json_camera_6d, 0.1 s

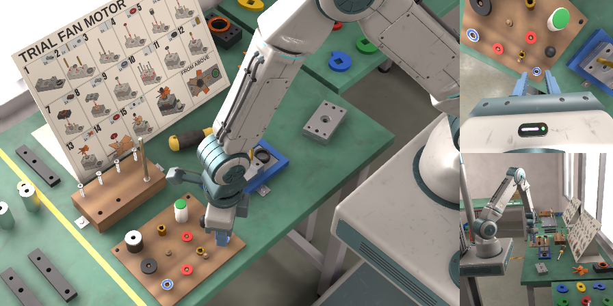R -12 146 1244, -1 62 79, 17 -77 61, 35. Base. Camera 1117, 0 -62 -78
{"arm": {"position": [-0.012, 0.146, 1.244], "rotation": [-0.986, -0.135, 0.097, 0.166, -0.773, 0.612], "gripper": 0.035}, "base": [0.000, 0.000, 0.000]}

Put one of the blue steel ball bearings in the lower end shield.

{"arm": {"position": [-0.011, 0.153, 1.254], "rotation": [-0.986, -0.134, 0.099, 0.166, -0.765, 0.622], "gripper": 0.035}, "base": [0.000, 0.000, 0.000]}
